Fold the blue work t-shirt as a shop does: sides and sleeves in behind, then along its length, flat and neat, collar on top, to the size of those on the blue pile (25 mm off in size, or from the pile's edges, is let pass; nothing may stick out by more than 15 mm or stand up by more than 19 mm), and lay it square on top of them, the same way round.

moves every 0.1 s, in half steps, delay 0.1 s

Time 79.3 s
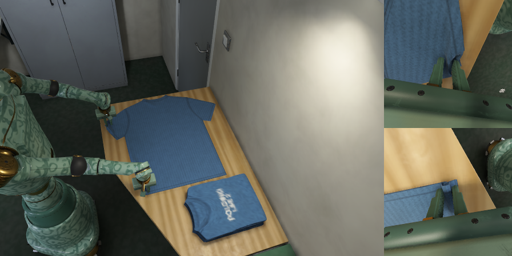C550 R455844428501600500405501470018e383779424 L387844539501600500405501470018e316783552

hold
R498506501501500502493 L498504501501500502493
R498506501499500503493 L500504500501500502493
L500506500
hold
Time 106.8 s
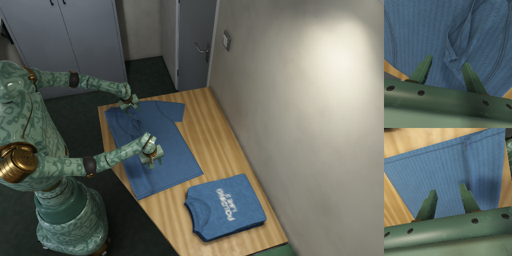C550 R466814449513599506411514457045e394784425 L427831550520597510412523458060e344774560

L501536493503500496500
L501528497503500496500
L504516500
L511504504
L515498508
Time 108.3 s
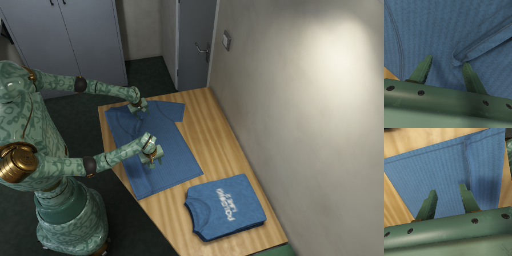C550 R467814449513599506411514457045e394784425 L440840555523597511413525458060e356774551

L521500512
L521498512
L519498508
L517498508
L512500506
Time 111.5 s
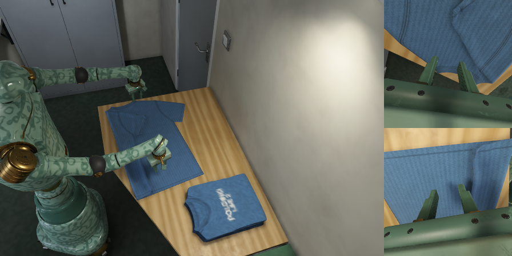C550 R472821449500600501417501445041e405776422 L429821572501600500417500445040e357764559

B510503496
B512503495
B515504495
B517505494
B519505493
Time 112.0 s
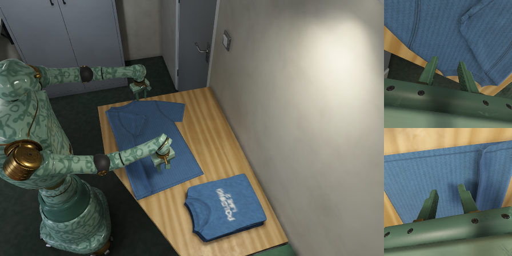C550 R477821450500600500416500446041e410775424 L436821574501600500416500446040e364764561

B520505492
B521506491
B523506491
B524506491
B525507490
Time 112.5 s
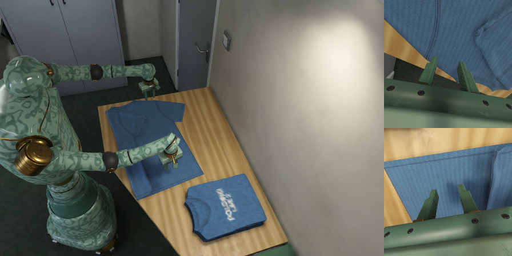C550 R487821452500600500414500449041e419775428 L450821577501600500414500448040e378764566

B526507490
B526507490
B526507490
B525506490
B525506491
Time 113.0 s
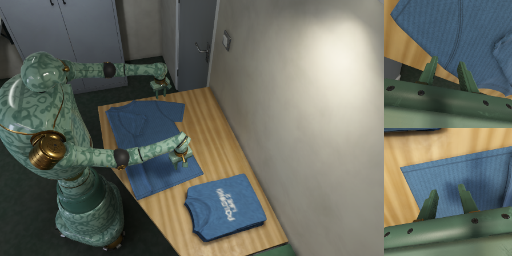C550 R499821453500600500412500452041e431775432 L467822580501600500412500452040e394764572

B524507491
B523506491
B522506491
B520505492
B518505493
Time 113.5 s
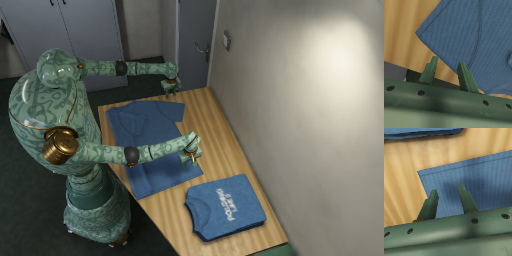C550 R511822455500600500411500455041e441775436 L483822582501600500411500455040e410764577

B517505494
B515504494
B512503495
B510502496
L497498499 B507502497
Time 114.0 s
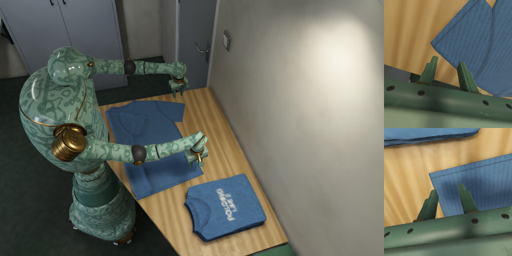C550 R519822455500600500410500457041e448775438 L493822583500600500410500457040e420764580

B504502499
hold
hold
hold
hold
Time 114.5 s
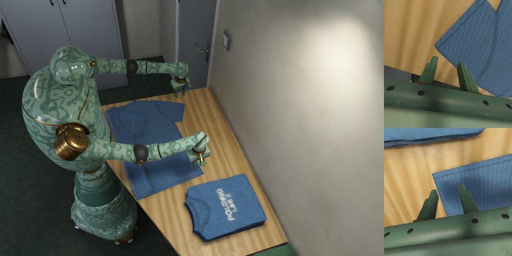C550 R520821455500600500409500458041e450775439 L496822584501600499410500457040e423764580

hold
hold
R500508500e496504520 L499508498e501512497
R500524500e491514546 L499524498e501532497
R498536501e490524558 L500538500e500546500
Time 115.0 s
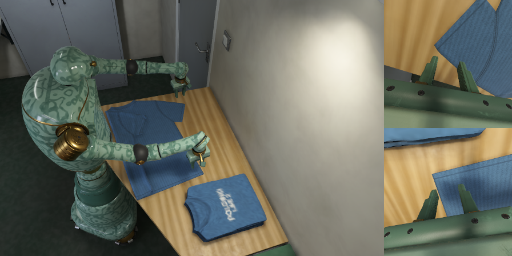C550 R520822455500600500409500458041e450776440 L496822584501600500410500457040e423765580

R498536501e491522560 L501536502e500548504
R498526501e494508554 L500524500e500536504
Re496496533 Le501518502
R497498499
L497496499
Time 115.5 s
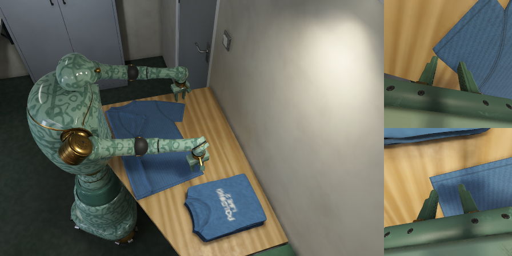C550 R520830456500600500409500458041e448779453 L496830584501600500410500457040e422775581

hold
R500500500
R500500500 L500502500
R503508501 L500510500
R504518503 L501518502
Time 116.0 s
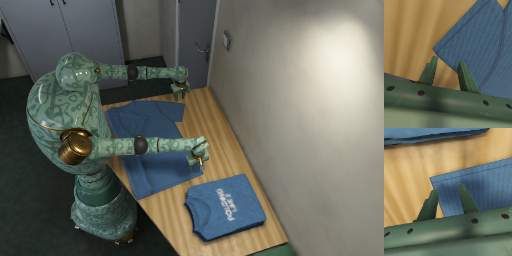C550 R520830455500600500409500458041e448779453 L496830584501600500410500457040e422774581

R506524504e507510477 L504524503
R506528504500498500500e510512469 L504528503
R506530504e510508471 L504530503
R507528506 L504528503501498502500
R505524506 L502524504
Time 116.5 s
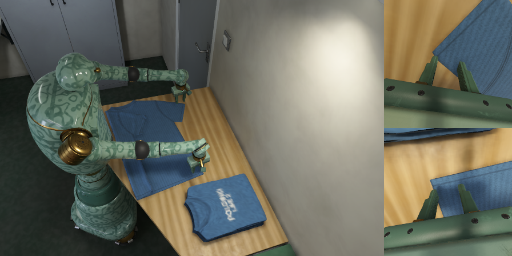C550 R522836456500600499410499457041e450781447 L496837585500600499410500457040e424775578

R504518503 L502518504
R501510502 L500510500
hold
hold
hold
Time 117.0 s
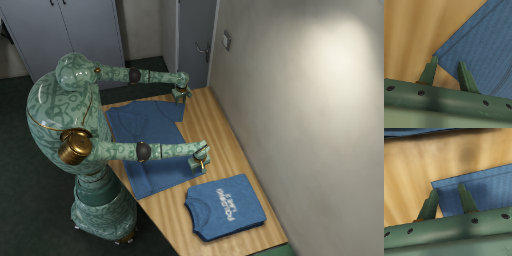C550 R523841457500600499410500457041e452780445 L497841585500600500410499456040e426775576

R500506500 L500504500
R500510500 L499510498
R499512498502500499500 L498510496
R499510498 L498510496501500497500
R499506498
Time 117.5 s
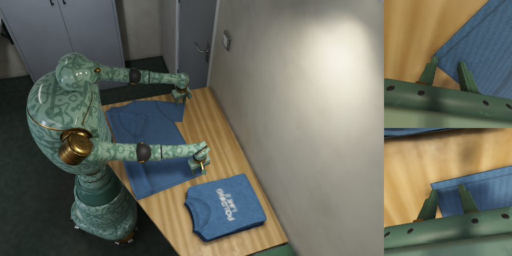C550 R523843457500600500410500457041e452780444 L497843585500600500410500456040e426776575

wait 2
L499500498
R498502501 L499502498
R498504501 L500504500
R500506500 L500504500
R500506500 L499504498
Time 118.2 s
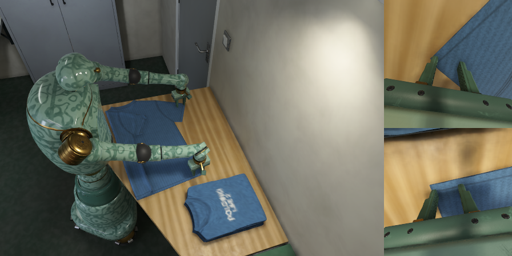C550 R523844457500600500410500457041e452781444 L497844584501600500410501456040e426776575

L497506499
R500504500500500500494 L498506501501500502495
hold
R498506501
hold
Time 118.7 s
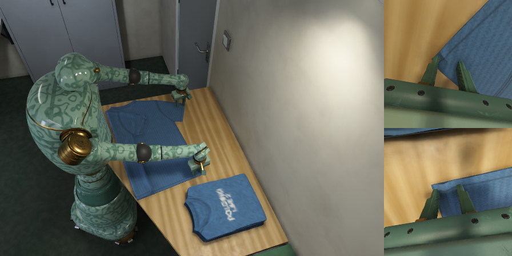C550 R523844457500600500410500457035e453780444 L497844584500600500410500456035e426776574

R500506500500500500495 L500506500500502500495
hold
R500506500502500499495 L497506499500500500495
hold
R498506501500500500494 L498506501501500502494
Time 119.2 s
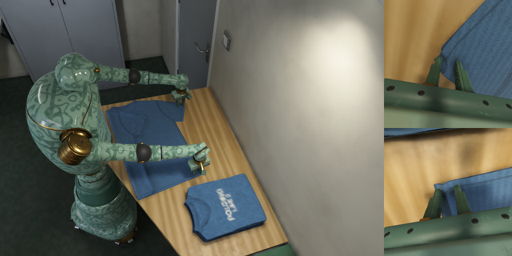C550 R523844457500600500410500457025e452780444 L497844584501600500410501457025e426776575

hold
R500506500500500500494 L500506500500500500494
hold
R498504501501500502493 L498504501500500500493
R498506501501500502493 L498506501501500502493
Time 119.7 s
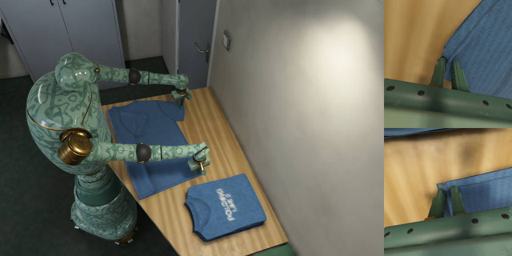C550 R523844457500600500410500457014e452780444 L497844584501600500410501457014e426776575

hold
hold
hold
hold
hold
hold
hold
hold
hold
hold
R498508501
hold
R498506501
hold
hold
hold
hold
hold
hold
hold
hold
hold
hold
R498508501
hold
R498506501
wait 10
R498508501
hold
R498506501
hold
hold
hold
hold
hold
hold
hold
hold
hold
R498508501
hold
R498506501
hold
hold
hold
hold
R500506500e500508482
Re502512472
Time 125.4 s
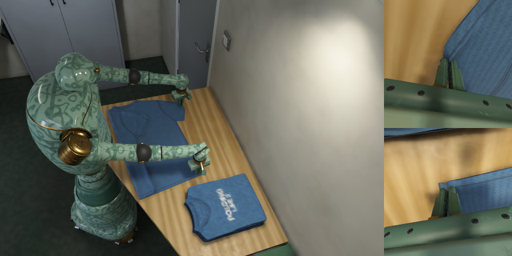C550 R523844457500600500410500457006e453780444 L497844584501600500410501457005e426776574

Re502510472
R500506500502500499500e504508471
Re505506469
Re507504472
R497504499
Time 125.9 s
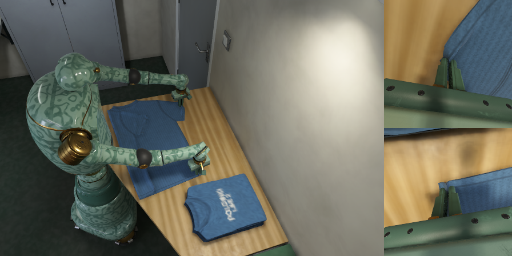C550 R523844457501600500410501456006e454782437 L497844584501600500410501457005e426776574

L498504501
R500502500 L497502499
R498500501 L497498499
R497494499 L497486499498500501500
R496486497 L495472498
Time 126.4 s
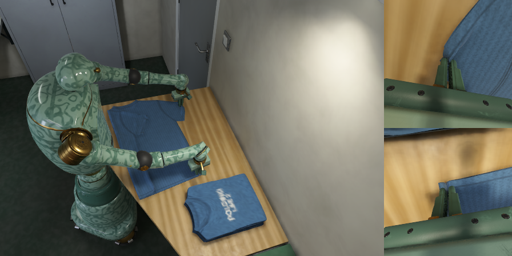C550 R523844457500600500410500457006e454783435 L497844584500600501410500457005e426777575

R495480498 L492462497
R493478499 L488458494
R492478497 L485456492
R491480495 L481458492
R490480494 L475460490
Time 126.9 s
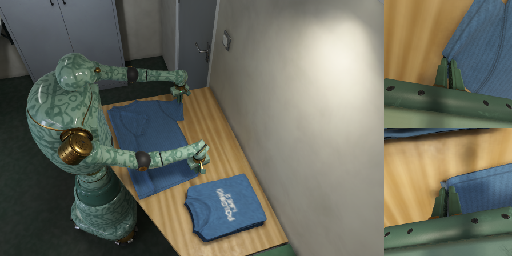C550 R522839457500600501410501456006e452785436 L495834583500600500410500457005e422776580

R488480494e493510499 L473460486
R487482495 L470462483
R485482492 L466464485499500503500
R485482492 L464466484
R483484492 L462468480
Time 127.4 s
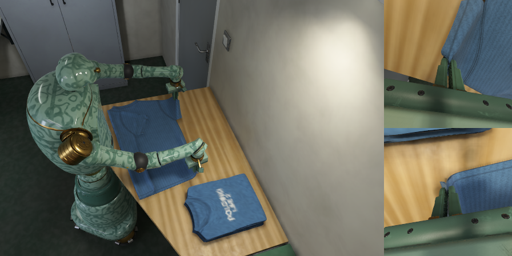C550 R519834455500600501410501457006e449788436 L487824580500600500410500457005e415776586

R483486492 L458470478
R482488491499500498500 L454472477
R481488489501500497500 L451476477
R480488490503500496500 L450478475500500500500
R480490490502500495500 L450480475
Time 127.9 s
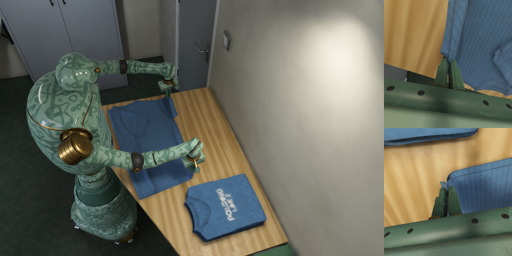C550 R514830453502600501410502457006e444792438 L476816574500600500410500457005e406773594

R480492490501500493500 L449484476
R480494490503500492500 L448488474500500500500
R480496490505500491500 L447492472
R479498488505500491500e471526485 L447494472500500500500e467496515
R480498490505500491500e471526476 L445496473500500500500
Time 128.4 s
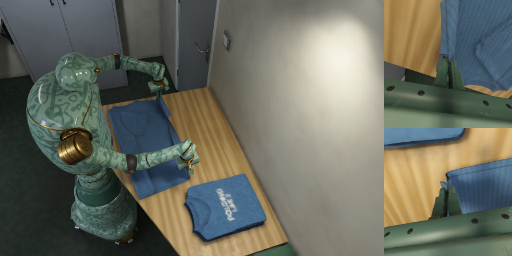C550 R509828450509600505410510457005e436798439 L462812568502600501410502457005e397770600

R480500490506500488500 L446500475501500497500
R480502490506500488500 L448502474
R480504490506500488500 L448506474
R482504491506500488500 L449510476502500499500
R482506491506500488500 L450512475501500497500
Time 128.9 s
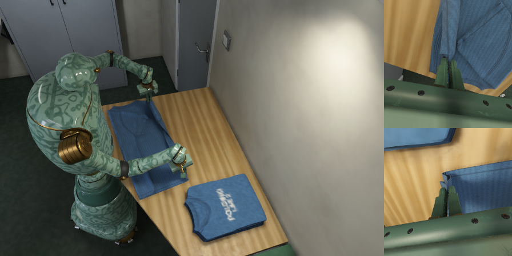C550 R503829448519598510412522458005e427804434 L448813561504600502410504457005e389768604

R482508491507500488500 L451514477
R482508491507500488500 L454518477501500497500
R483510492506500488500 L457522478e474512497
R485512492506500488500 L459524479
R486512493506500488500 L462526480502500499500
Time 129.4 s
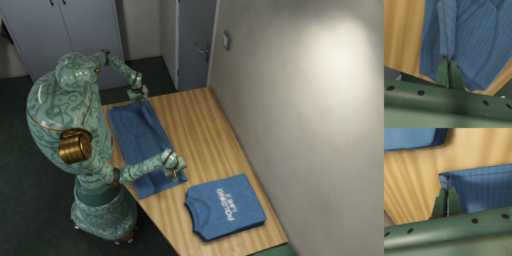C550 R499831446530594515415534459005e417810427 L435817555507600503410507457005e381768605

R486512493504500489500 L464528484
R488514494505500491500 L466530485
R490516494505500491500 L471532485501500497500
R491516495504500494500 L473534486
R491516495502500495500 L477536489
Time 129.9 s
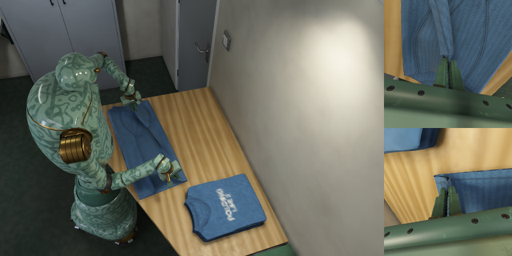C550 R495835444539590519419544461005e408812419 L426825550508600504410509456005e375772604

R494516496502500495500e482502475 L481536492
R495518498503500496500 L483538492
R495520498 L488538493500502500500
R497518499 L492540497
R500518500 L496536500
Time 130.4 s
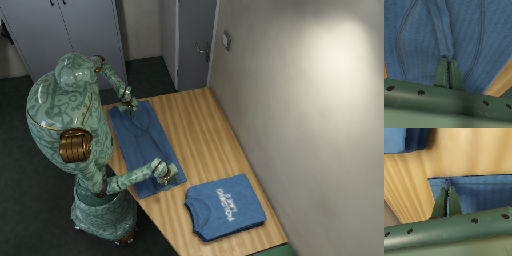C550 R494839443542588521420547462005e404813414 L421836548508600504410509457005e370776601

L497522499
R499504498
L500500500
hold
hold
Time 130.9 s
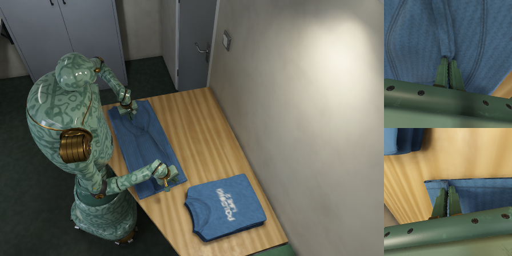C550 R494842443542588521420547462005e403813414 L421841547509600504410509457005e369777600

R500496500494500512500 L500500500497498504500
R500494500489500523500 L500498500495498509500
R500494500485500529500 L500496500493500514500
R500498500484500532510 L500496500492500517510
R497498499484500532500 L497496499492500517500
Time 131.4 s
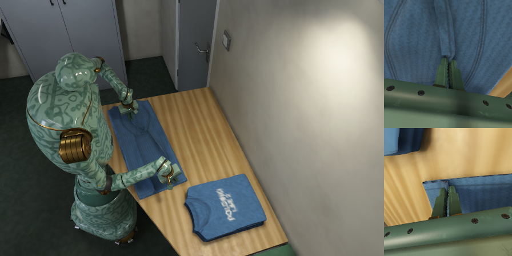C550 R494841443529594515415533459005e410812420 L421841548503600501410503456005e371777601

R495498498484500532511 L496496497492500517516
R493498499483500530500 L497496499492500515500
R493496499485500529510 L499496498492500515510
R495494498486500527500e538476533 L500498500493500514500
R495496498488500521500e535482514 L500498500494500512500
